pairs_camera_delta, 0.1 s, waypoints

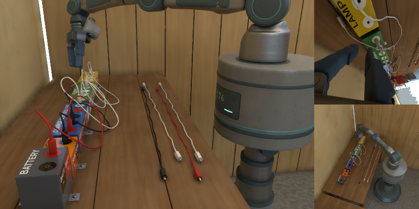R -340 -172 1199, 1 100 -7, 79 -6 -61, 22. Base. Camera 1160, 0 -94 -34

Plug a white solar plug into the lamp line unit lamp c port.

position x=-5 y=+11 z=+3 rotation rx=+6.9 ry=-24.4 rz=-0.9 | base forward=+0 left=+0 turn_left=+0.0
